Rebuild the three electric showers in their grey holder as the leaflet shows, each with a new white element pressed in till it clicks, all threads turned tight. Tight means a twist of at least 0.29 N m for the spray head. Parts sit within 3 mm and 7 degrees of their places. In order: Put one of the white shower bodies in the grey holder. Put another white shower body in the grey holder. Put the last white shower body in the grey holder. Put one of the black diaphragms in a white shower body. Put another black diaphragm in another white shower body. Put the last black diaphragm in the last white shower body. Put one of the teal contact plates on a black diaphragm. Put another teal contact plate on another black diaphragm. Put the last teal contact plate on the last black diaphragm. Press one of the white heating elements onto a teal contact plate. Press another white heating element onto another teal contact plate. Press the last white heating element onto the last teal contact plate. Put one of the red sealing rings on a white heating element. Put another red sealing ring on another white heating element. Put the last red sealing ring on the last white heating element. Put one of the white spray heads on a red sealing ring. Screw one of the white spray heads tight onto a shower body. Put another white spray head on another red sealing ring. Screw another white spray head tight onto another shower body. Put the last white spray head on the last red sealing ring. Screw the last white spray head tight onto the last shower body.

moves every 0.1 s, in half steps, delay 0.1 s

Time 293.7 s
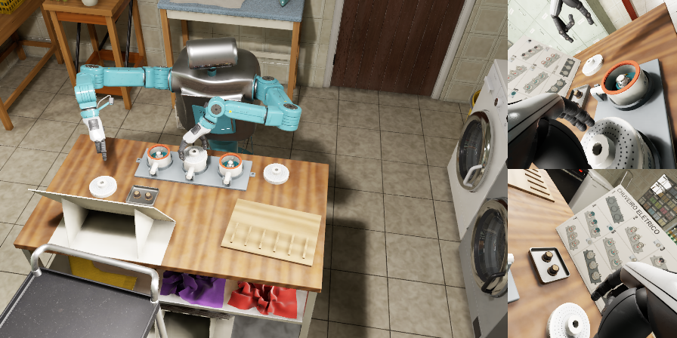C545 R361814584500600500529500404046t515505625i515589625m506543575e335791672 L445828599500600500575500566084t515502624i521404625m504403625e535789612

hold
L500502500500496500500
L499500498
L492502491
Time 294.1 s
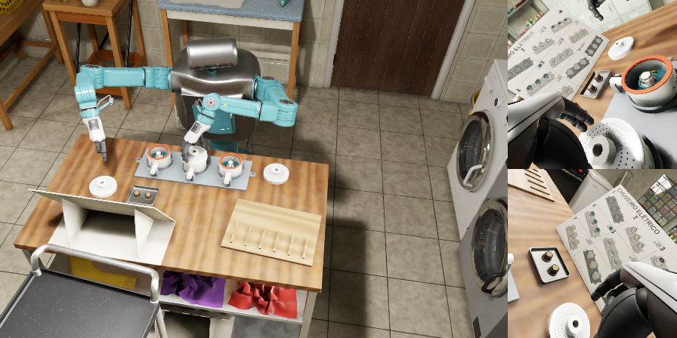C545 R361814584500600500529500404046t515505625i515589625m506543575e335791672 L445828599500600500562501579088t515504624i521401625m504402626e534788612

L487504485
L490510490
L497510495
L500506500
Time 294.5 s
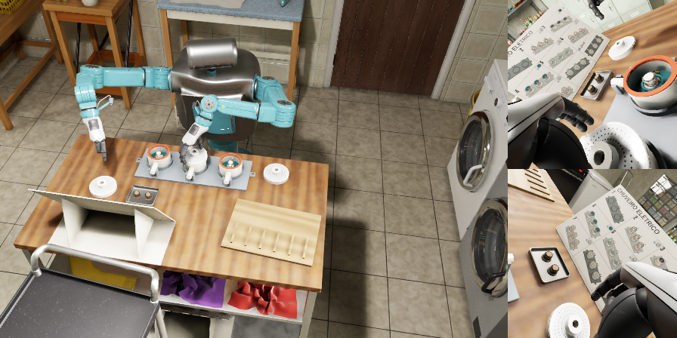C545 R361814584500600500529500404046t515505625i515589625m506543575e335791672 L443829596500600500562500579088t515505624i521401625m504402626e532789611

L500506500
hold
L500506500500500500500t501500500
hold
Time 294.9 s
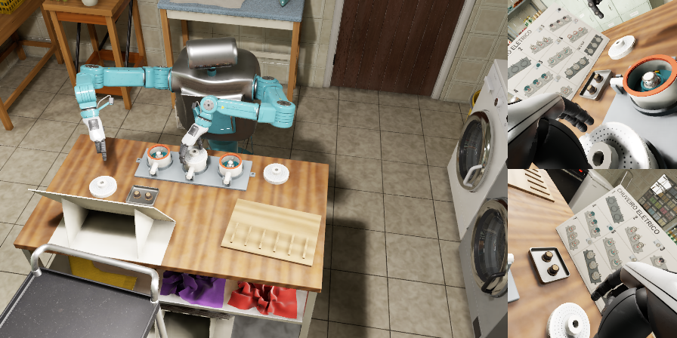C545 R361814584500600500529500404046t515505625i515589625m506543575e335791672 L443830596500600500562500579089t515505624i521401625m504402626e532789611

L505504497t501499500e504496502
L519506475e521504502
L532506448e533514502
L520506430t499497501e516514499
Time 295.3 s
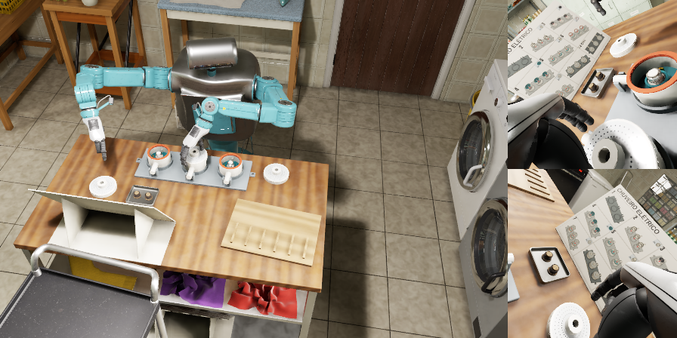C545 R361814584500600500529500404046t515505625i515589625m506543575e335791672 L446830591500600500562500579090t517507624i521401625m504402626e535790612

L492506425t498497501
L458504436t498496501
L439504454t498494502
L427504485t499493502
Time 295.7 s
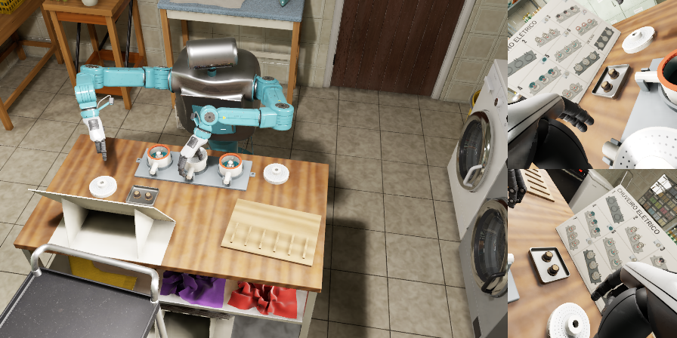C545 R361814584500600500529500404046t515505625i515589625m506543575e335791672 L442830579500600501562499579091t514508624i521401625m504402626e531791610

L425504511t501493502
L435504540t503493501
L454504561e467486506
L482506573t504495501e495482506
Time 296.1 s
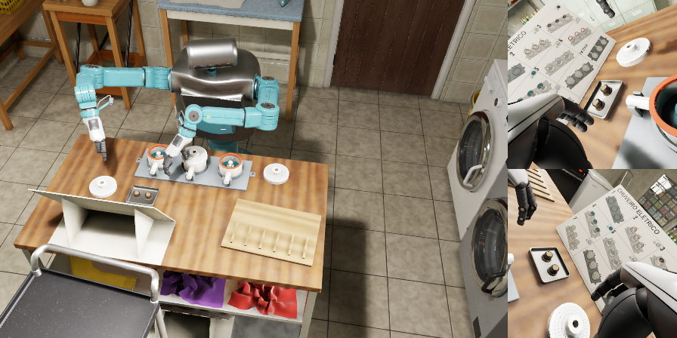C545 R361814584500600500529500404046t515505625i515589625m506543575e335791671 L427830585501600500562499578087t512504625i521401625m504402626e515790610

L511506575t505496501
L540506565
L561508546t506498500
L572508516t507500500
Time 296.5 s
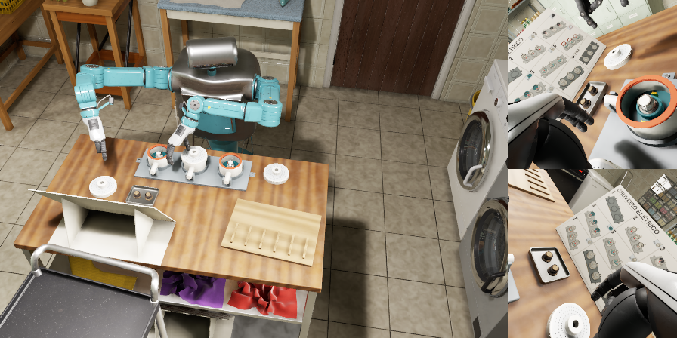C545 R361814584500600500529500404046t515505625i515589625m506543575e335791672 L434830598500600500562500578084t513500625i521401625m504402626e523787611

L574510490
L564510463t503504499e567512505
L547510441t500504499
L518510427t498504499
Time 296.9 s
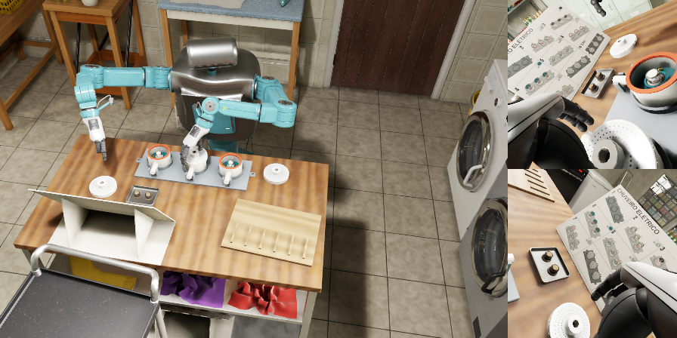C545 R361814584500600500529500404046t515505625i515589625m506543575e335791672 L445830593500600500562500579084t521501625i521401625m504402626e533789612

L491508424t496503500
L463506436t494502500
L441506453t494499501
L428504484t495497501
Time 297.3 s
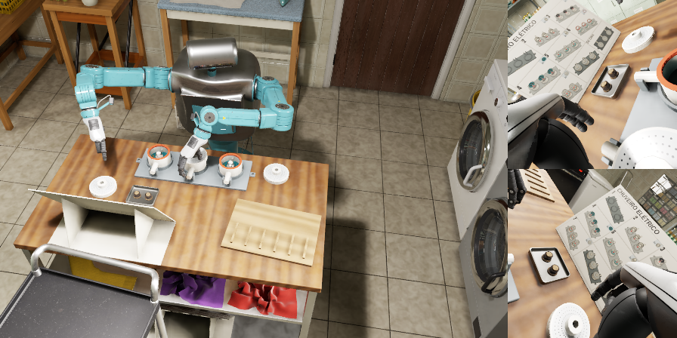C545 R361814584500600500529500404046t515505625i515589625m506543575e335791672 L440831579500600501562499579093t516509623i521401625m504402626e527792610

L425504511t498495501e432492501
L435504540t500494501e447486505
L453502562t503493501
L482504573t504494501
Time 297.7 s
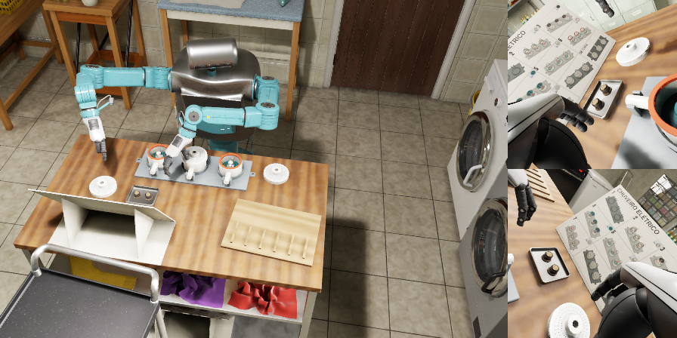C545 R361814584500600500529500404046t515505625i515589625m506543575e335791672 L428830583501600500562499579090t510507624i521401625m504402626e517790610

L511506575t505495501
L540506565t506496501
L561506546t507497501
L573508518t508499501e573500503
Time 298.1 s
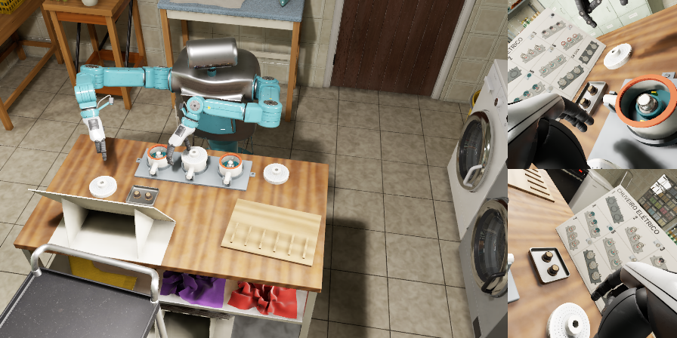C545 R361814584500600500529500404046t515505625i515589625m506543575e335791672 L434830598500600500562500578084t512501624i521401625m504402626e523788611

L574510490t507501501e579504506
L563510461t505503500
L547510441t502504500
L520510428t498504499
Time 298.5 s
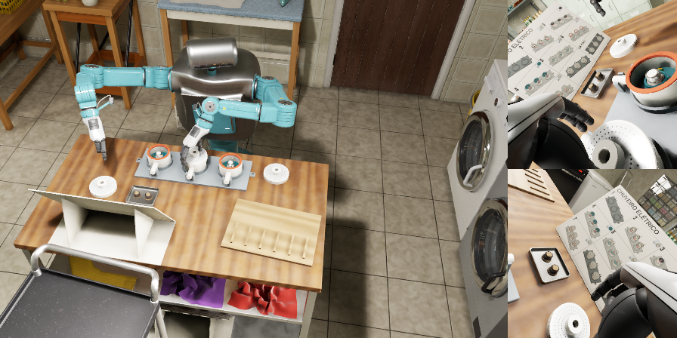C545 R361814584500600500529500404046t515505625i515589625m506543575e335791672 L446830591500600501562500579086t522502625i521401625m504402626e535790612

L492510425t496503499
L461508437t494501500
L441506453t494498500
L427504482t495496501
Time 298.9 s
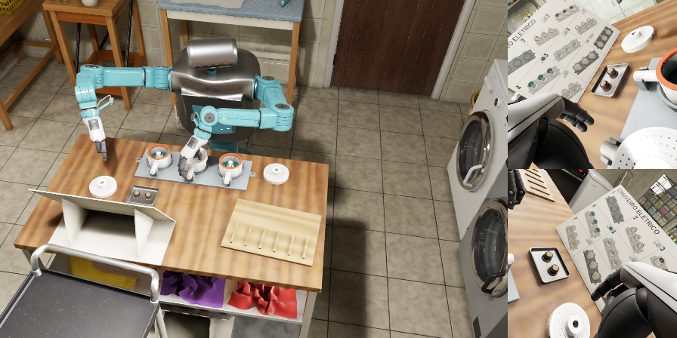C545 R361814584500600500529500404046t515505625i515589625m506543575e335791672 L442831580500600501562499579093t517509624i521401625m504402626e531792610

L425504511t497494501e432490501
L435504540t499494501
L454504561t502493502
L482504573t504494502
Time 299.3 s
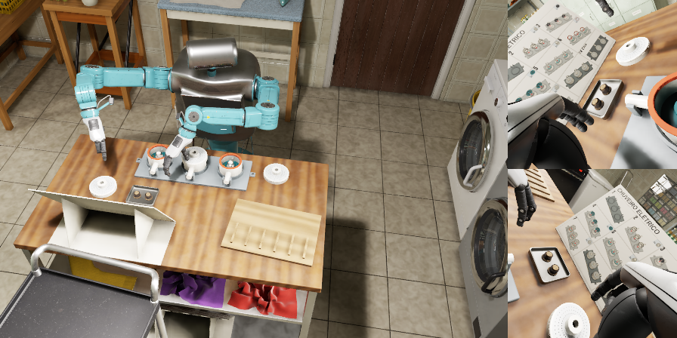C545 R361814584500600500529500404046t515505625i515589625m506543575e335791671 L427831585501600500562499579090t510506624i521401625m504402626e515790610

L511506575t505495502
L539506563t506495501
L561506546t507497501
L571500514t508498500e571496504
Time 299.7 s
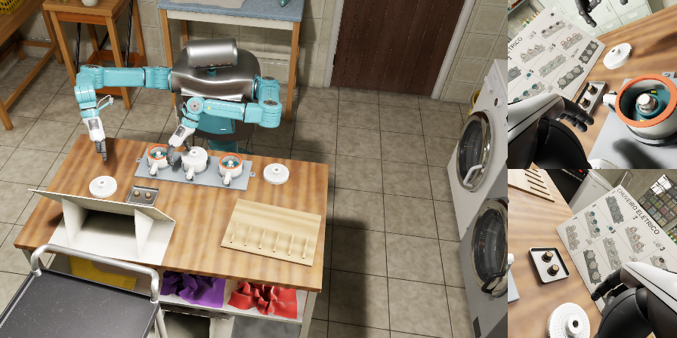C545 R361814584500600500529500404046t515505625i515589625m506543575e335791672 L434830598500600500562500578084t512500625i521401625m504402626e523788611

L568494489t507501500e568498507
L543494485t504502499
L515496494t499504499
Lt497504499
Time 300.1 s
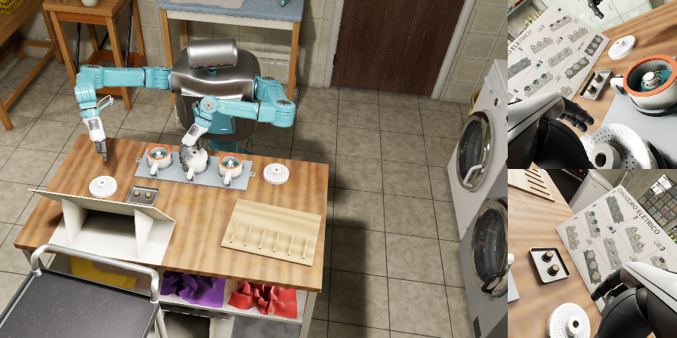C545 R361814584500600500529500404046t515505625i515589625m506543575e335791672 L443830596500600500562500579085t519502625i521401625m504402626e532788612

hold
hold
hold
L508498509500484500500t499493500i500506500m500505500
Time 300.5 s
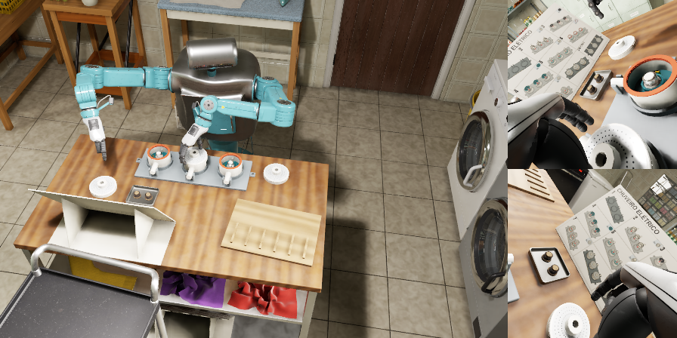C545 R361814584500600500529500404046t515505625i515589625m506543575e335791672 L443829596500600500562500579088t516505624i521401625m504402626e532788612

L514498517500466500500t499487500i500511500m500511500
L510498515500448500500t499487500i500512500m500512500
L503500505500436500500t500487500i500512500m500512500
L500502500500428500500t500499500i500501500m500503500e438468509
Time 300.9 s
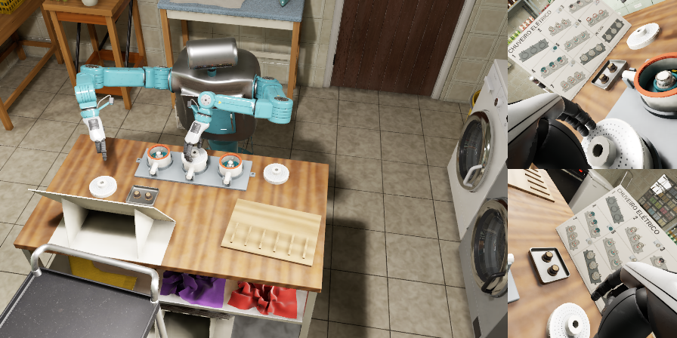C545 R361814584500600500529500404046t515505625i515589625m506543575e335791672 L445829599499600500531500595062t515491624i521414625m504414626e526784613

L500502500500432500500t501489500i500506500m500503500
L498500501500456500500t500499500i500502500m500502500
Lt500496500i500505500m500505500
Lt499499500i500504500m500505500
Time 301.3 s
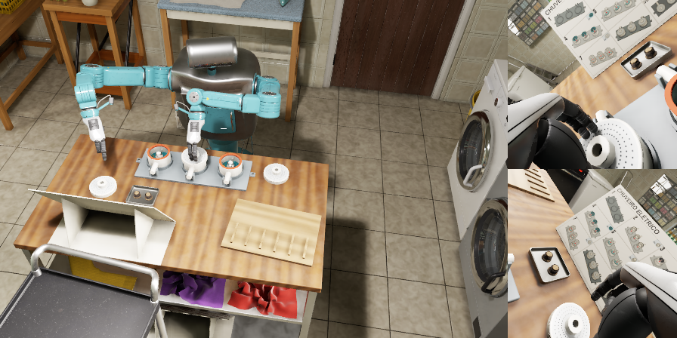C545 R361814584500600500529500404046t515505625i515589625m506543575e335790672 L445829599499600500499500600053t515486624i521418625m504418626e518780614

Lt500488499i500508499m500504499
Lt500499500i500502500m500502500
Lt500496500i500505500m500507500
Lt500494500i500508500m500511500
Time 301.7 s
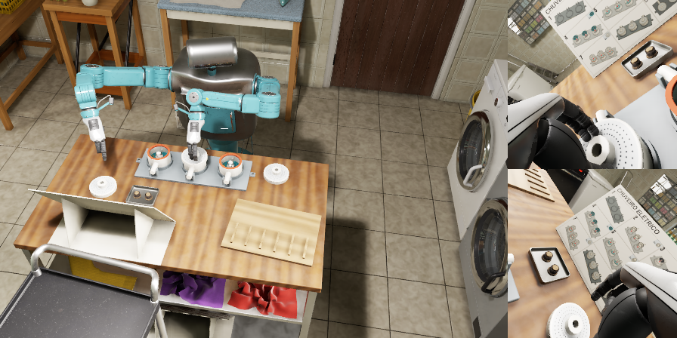C545 R361814584500600500529500404046t515505625i515589625m506543575e335790672 L445829599499600500499500600043t515481624i521423625m504421625e518780614

Lt500490500i500512500m500512500
Lt500493499i500505499m500502499
Lt502480495i500511497m500503498
Lt503467488i500519493m500508496
Lt504466486i499522492m500510496
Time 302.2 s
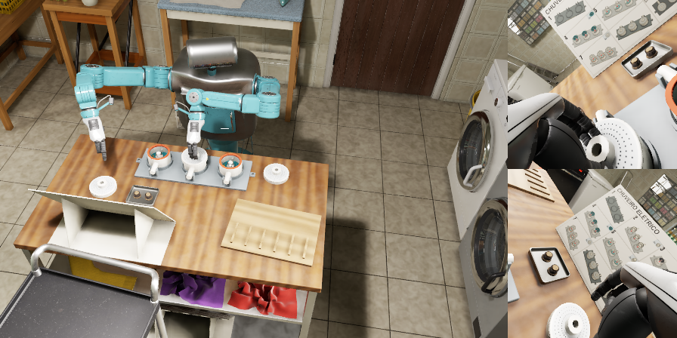C545 R361814584500600500529500404046t515505625i515589625m506543575e335790672 L445829599500600500499500600031t515476624i521430625m504430625e518780614

Lt504464485i499525491m500513496
Lt504465486
Li499526491
hold
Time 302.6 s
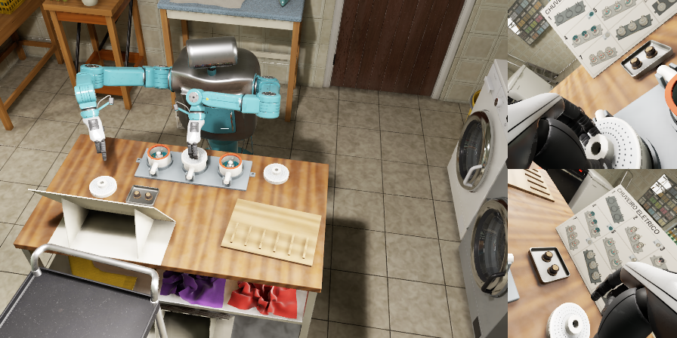C545 R361814584500600500529500404046t515505625i515589625m506543575e335790672 L445829599499600500499500600028t515474624i521430625m504431624e518780614

hold
hold
L502500499
L503500498
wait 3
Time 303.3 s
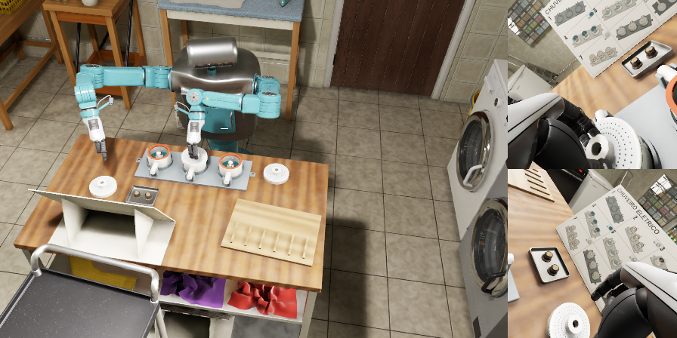C545 R361814584500600500529500404046t515505625i515589625m506543575e335790672 L445829599499600500499500600028t515474624i521431625m504432625e518780614

L502502499499520498500
L502504499499542498500
L502506499500552500500
L502506499500554500500e548516496
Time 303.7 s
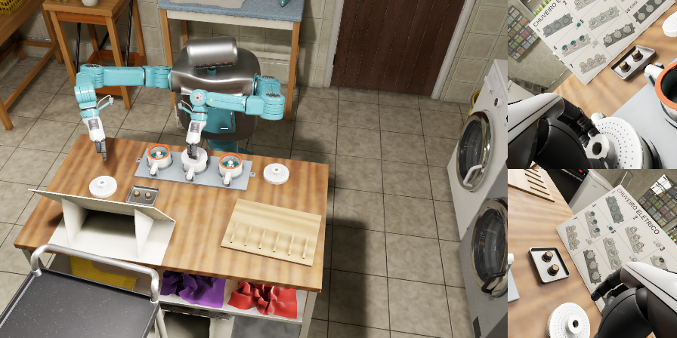C545 R361814584500600500529500404046t515505625i515589625m506543575e335790672 L445830599500600500523500597028t518475624i520431625m504433624e524783613

L500508500500554500500t501464485m501509497
L500508500500554500500
L500508500500554500500
L500508500500556500500
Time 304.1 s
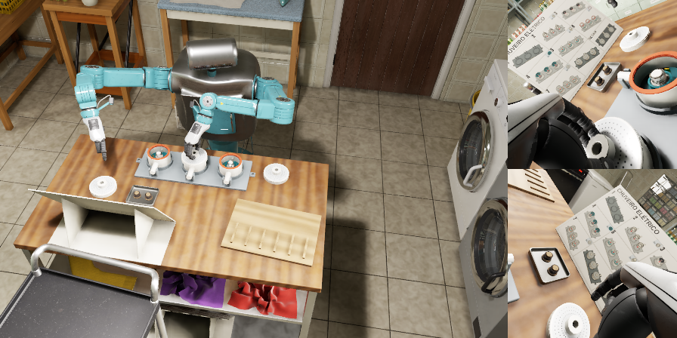C545 R361814584500600500529500404046t515505625i515589625m506543575e335791671 L445830599500600500558501582028t517474624i520431625m504433624e533787612

L500508500500556500500t500465485
L500508500500554500500
L500508500502554499500
L500508500502554499500e515526497
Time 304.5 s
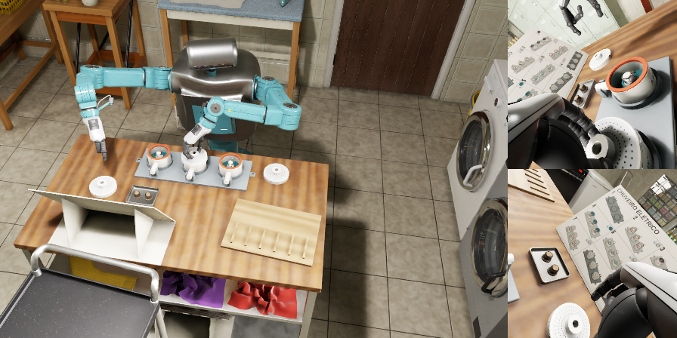C545 R361814584500600500529500404046t515505625i515589625m506543575e335791671 L445830599500600500585500553028t517474624i520430625m504433625e538793611

L500508500500554500500e508524497
L500508500500554500500
L500508500500554500500
L498508501500556500500t500465485
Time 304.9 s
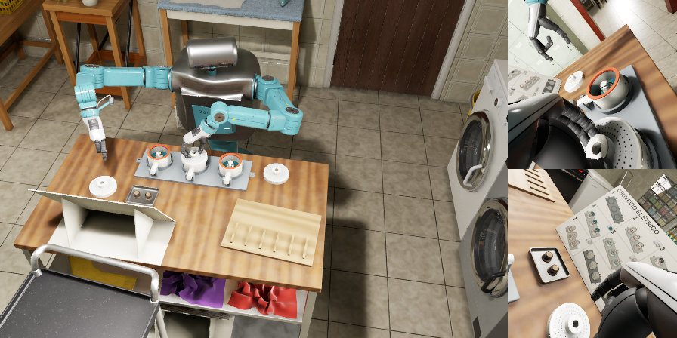C545 R361814584500600500529500404046t515505625i515589625m506543575e335791672 L445830598499600500598501522028t516474624i520430625m504432625e539797611

L498508501502556499500
L500508500502554499500
L500508500500554500500
L498508501499554498500
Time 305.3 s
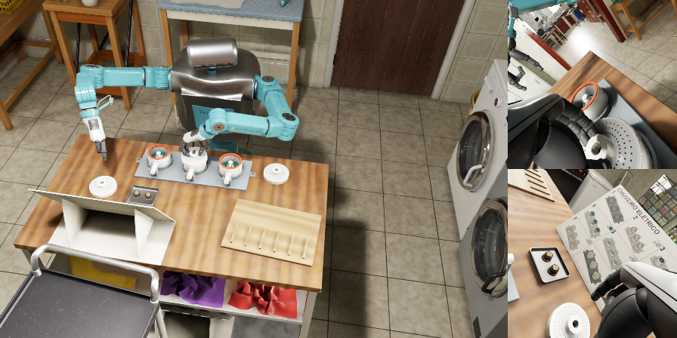C545 R361814584500600500529500404046t515505625i515589625m506543575e335791672 L445830598499600500599501483028t515474624i520430625m504432625e535803609

L498508501499554498500e461508493
L498508501500554500500
L500508500502556499500
L498508501501556497500
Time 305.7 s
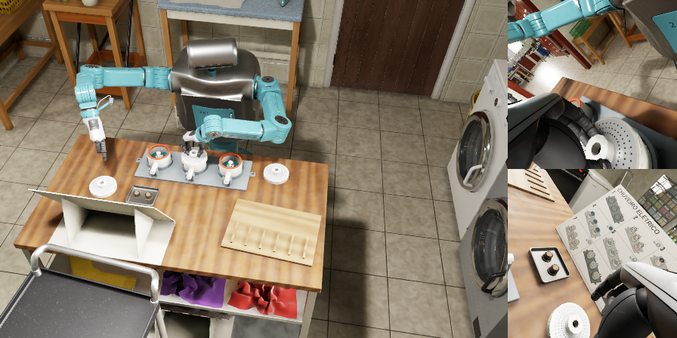C545 R361814584500600500529500404046t515505625i515589625m506543575e335791672 L445830598499600500582501443028t514474624i520430625m504432625e525805607

L498508501499554498500
L499508503499552498500
L499508503499534498500
L500500500500486500500
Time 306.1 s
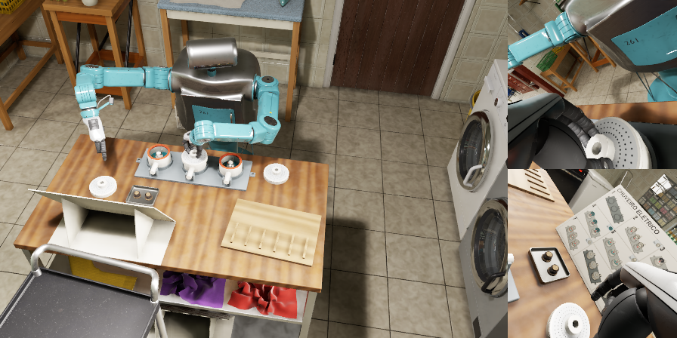C545 R360814584500600500529500404046t515505625i515589625m506543575e335791672 L445830598499600500560500420027t518474624i520431625m504434624e516805607

hold
hold
Lt500466486m501510496
hold
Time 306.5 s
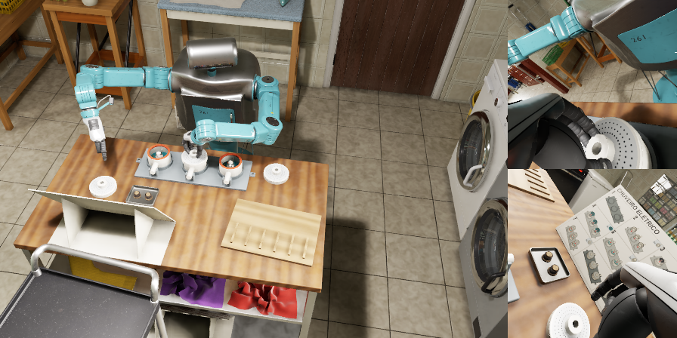C545 R361814584500600500529500404046t515505625i515589625m506543575e335791672 L445830598499600500569501427027t515474624i520430625m504432625e519806607

L500502500500508500500
L498504501500528500500
L498504501500536500500
L498504501500524500500
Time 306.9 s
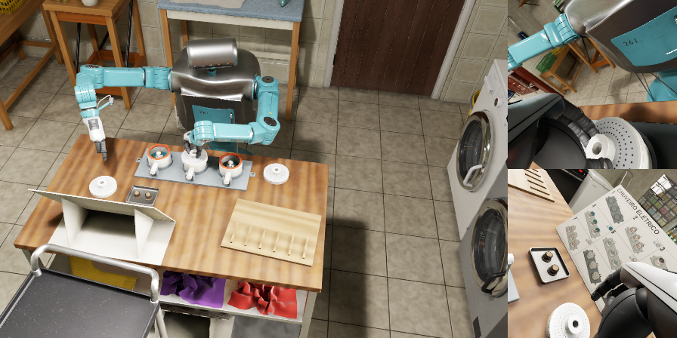C545 R361814584500600500529500404046t515505625i515589625m506543575e335791672 L445830598499600500560501420027t517474624i520430625m504434624e516806607

L500500500500494500500
Lt496465485m501508497
hold
L500500500500502500500
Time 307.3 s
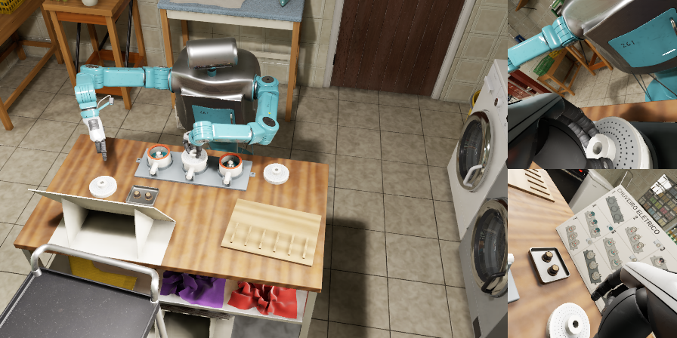C545 R361814584500600500529500404046t515505625i515589625m506543575e335791672 L445830598499600500560501420027t517474624i520430625m504434624e515806607

hold
L501502502500504500500
L499504503499516498500
L501508504499526498500e478490503
L501508504499520498500t496466486
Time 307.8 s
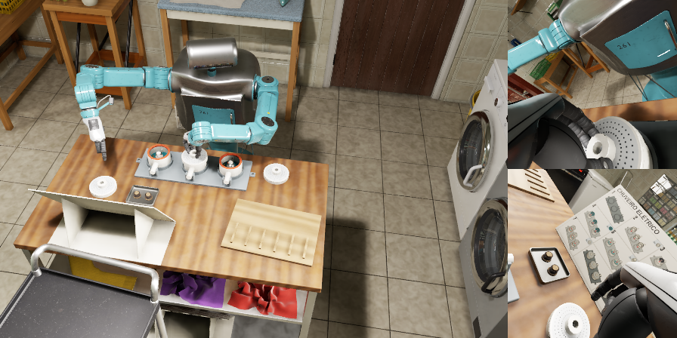C545 R361814584500600500529500404046t515505625i515589625m506543575e335791672 L445830598499600500555501416027t517474624i520431625m504434624e514806607

L501508504499510498500
hold
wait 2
Rt500498500i500503500m500500504
Rt500493500i502508500m499504521 Lt495465485m501507498
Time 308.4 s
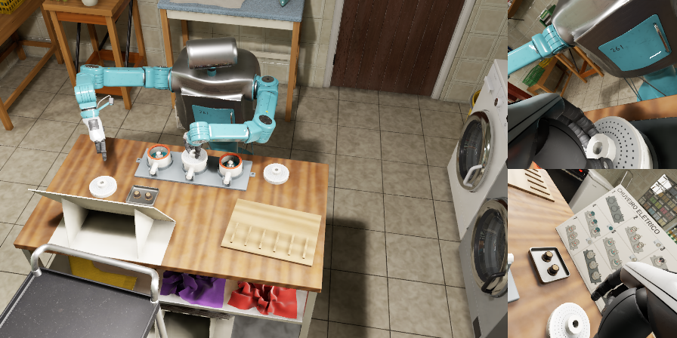C545 R361814584500600500529500404047t515504625i515589625m506543575e335791672 L445830598499600500551500414026t517474624i519431625m504434624e512804608

Rt500488500i504510501m498527543
Ri505511500m498552546
Rt500490498m499553529
Ri502506498m500536509
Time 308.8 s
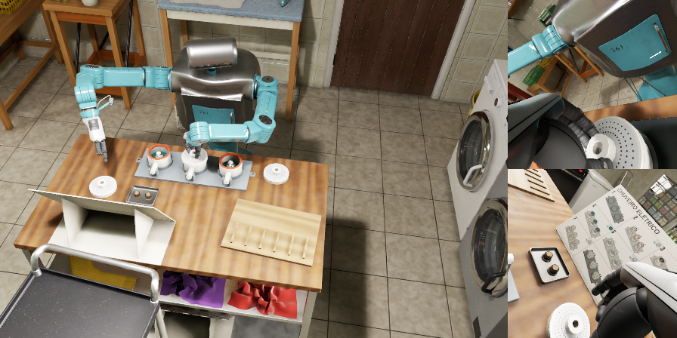C545 R361814584500600500529500404081t515493625i520601626m504576623e335791672 L445830598499600500551500414026t517474624i519431625m504434624e512804608

Ri501504499m500517500
Rm500510499
Rt500499500m500507500 Lt494465485
Rm500504500
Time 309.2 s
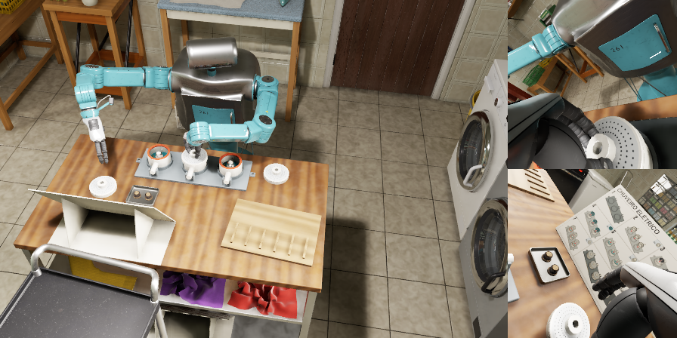C545 R361814584500600500529500404096t515488623i521606624m504604625e335791672 L445830598499600500551500414026t517474624i519431625m504434624e512804608

hold
hold
L502502503501488497500
L502498503501476497500t497474491i501520494m501505498
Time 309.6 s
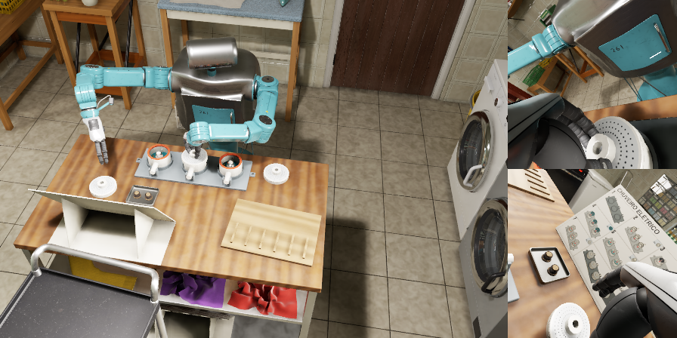C545 R361814584500600500529500404096t515488623i521606624m504607625e335791672 L445830598500600500554500416026t514474624i520431625m504434624e513804608

L499498503500482500500t499491498i500507499m500502500
Lt502501500i499500500m500501500
Lt502501500i499498500m500499500
L501500502t502501500i499498500m500498500
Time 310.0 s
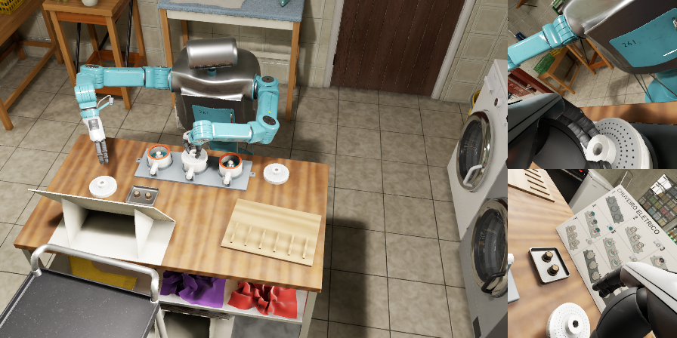C545 R361814584500600500529500404096t515488623i521606624m504607625e335791672 L445830599500600500561500421030t514476624i520430625m503433625e516805607

Lt501501500i500497500m500497500
Lt501506500i500494500m500494500
Lt501509500i501492500m500491500
R500500500 Lt501507500i501495500m500493500
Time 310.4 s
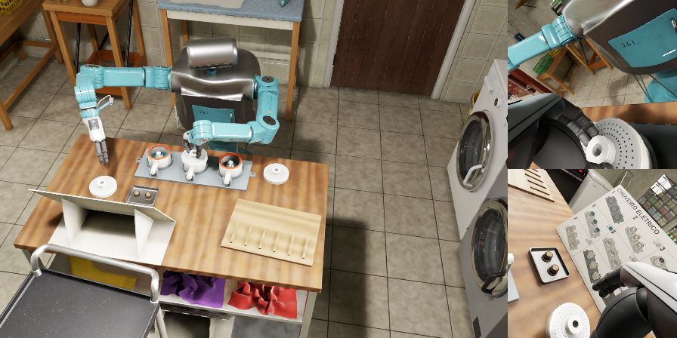C545 R361814584500600500529500404096t515488623i521606624m504607625e335791672 L445830599500600500560500420041t515482624i519424625m503427625e516805607

Lt500503500i501499500
R499502498t500502501i500494501m500497500 L500498500t500501500i501499500m501497500
R498514490500494500500t500508501i500489501m500491500 L502482499500498500500t500502500i501498500m501496500
R495530479500486500500t500512501i500485501m500488500 L508466497500494500500
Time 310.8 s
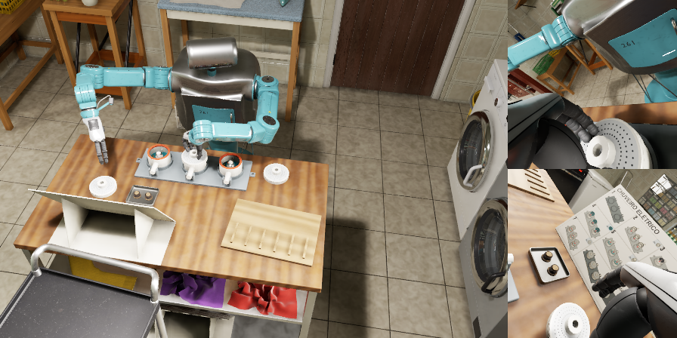C545 R360815583500600500531500405096t515489623i521600625m504603625e335791671 L445828599500600500561500421049t515485624i521421625m504421625e516804607

R492542471500476500500t500513501i500488500m500488500 L528466495500486500500
R489548466500470500500t500510501i500488500m500488500 L549474493500476500500e563488500
R489550464500466500500i500489500m500488500 L563482493500468500500e583492503
R489550464498464501500t500503498i500495500m500488500 L566486490500462500500e589498509
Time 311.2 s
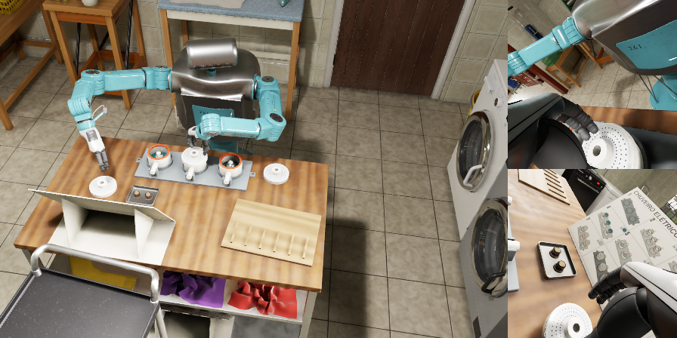C545 R358825577500600501550500413067t515503625i521584625m504588625e338795664 L454822598500600500573500431052t515487624i521420625m504419625e527801608

R489550466498466501500t500507499i500496500m500495500 L565490492500462500500e584502512
R491550470500468500500t500509499m500496500 L560492492502462499500e580502517
R494546477500476500500t500501500i500497500m500499500 L558492492503462501500
R495536486500484500500t500504500i500495500m500496500 L556494493501462502500
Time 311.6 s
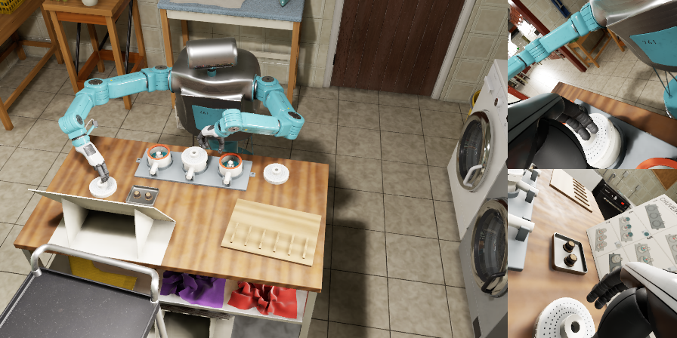C545 R357835570500600500568500426055t515510624i521580625m504581625e343800655 L467820596500600500589500455052t515487624i521420625m504419625e544802611

R497520492498492501500t500503500i501500500m500499500 L554494494500462500500
Rt500506500i500498500m500499500 L553494492500462500500
R500502500t500502500i500503500m500501500 L551494494500462500500
L551494494500462500500
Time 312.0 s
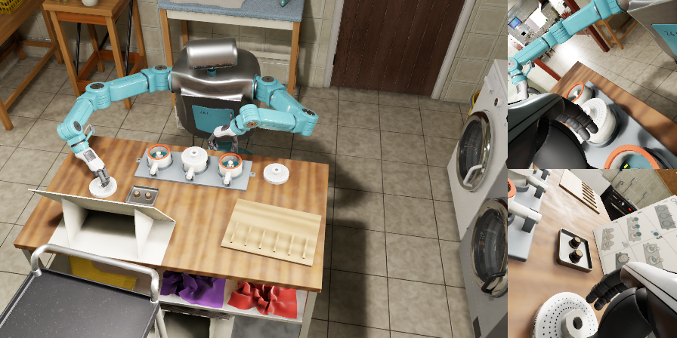C545 R356838569500600500570500429050t515514624i521578625m504580625e344802654 L477819595500600500598500478052t515487624i521420625m504419625e555802616

Ri500502500 L550494492500462500500
L550496492500462500500e549492536
L550496495500462500500
L551494494500460500500
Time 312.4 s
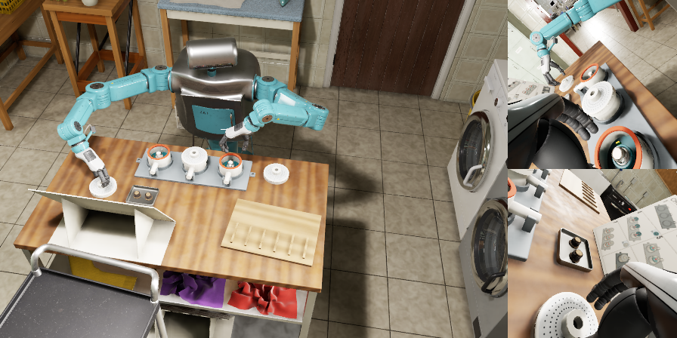C545 R356838569500600500570500429052t515513624i521580625m504580625e343802654 L489818593500600499599500510052t515487624i521420625m504419625e569801625

L551494494502460499500
L551496494502462499500
L551496494500462500500
L553494492500462500500
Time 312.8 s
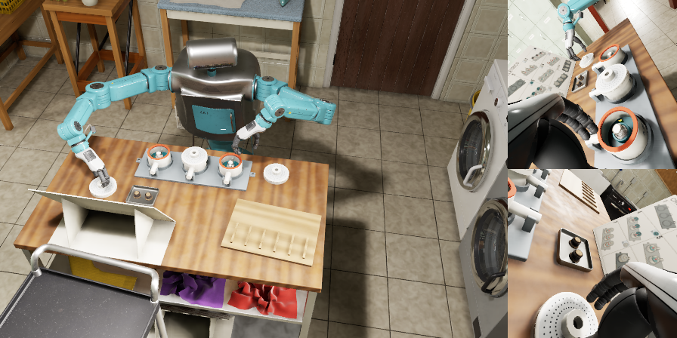C545 R356838569500600500570500429052t515513624i521580625m504580625e343802654 L500817592500600500592500538052t515487624i521420625m504419625e577802633

L556494493500462500500
L559494493500462500500
L560494492500462500500
L562492491500462500500
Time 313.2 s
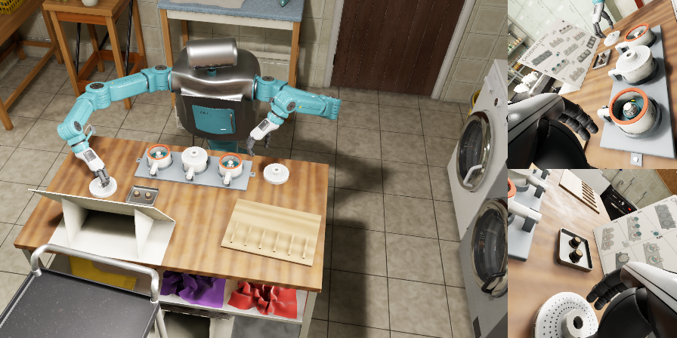C545 R356838569500600500570500429052t515513624i521580625m504580625e343802654 L511816590500600500580500560052t515487624i521420625m504419625e582802639

L565492492500464500500
L563494493500468500500
L551496494500476500500
L540496494501482497500
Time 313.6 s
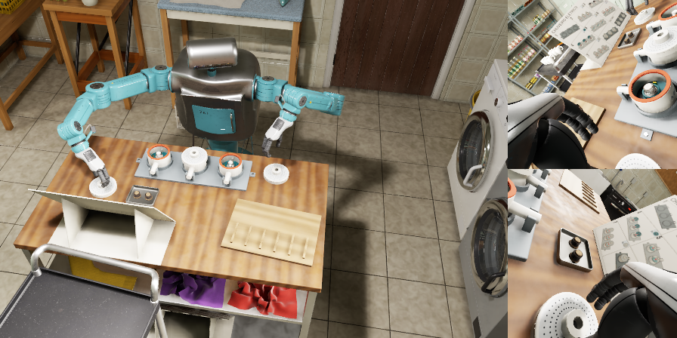C545 R356838569500600500570500429052t515513624i521580625m504580625e343802654 L525814589499600500561501579052t515487624i521420625m504419625e587804648

R500500500 L522498497
hold
L500500500500500500500
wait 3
R498500501
L497502499
